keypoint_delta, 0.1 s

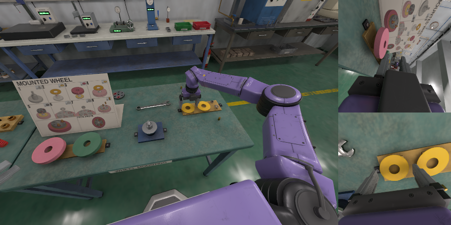R 123 540 509, 0 100 0, 98 0 18, 94. L -604 474 122, 41 14 90, 6 -99 13, 32. Base. Head -14 50. Camera 585, 0 77 64, 100 0 0

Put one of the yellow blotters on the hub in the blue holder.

R499515499500499502500499502 L500500500 B500500500
